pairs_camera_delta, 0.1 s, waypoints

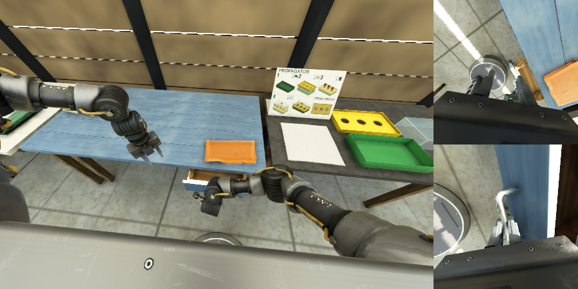R -10 289 794, 6 20 98, 10 -98 19, 12. L -271 60 635, 9 62 78, 77 -54 34, 46. Base. Head 5 52. Camera 1511, 0 -61 -79

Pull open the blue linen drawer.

R: position x=-5 y=+26 z=-21 rotation rx=-4.1 ry=-0.7 rz=+1.1 grip=-12 | L: position x=+0 y=+1 z=-2 rotation rx=+0.3 ry=-0.1 rz=-0.1 | base forward=-1 left=+0 turn_left=+0.0 | head pan=+0.2 tilt=-0.5
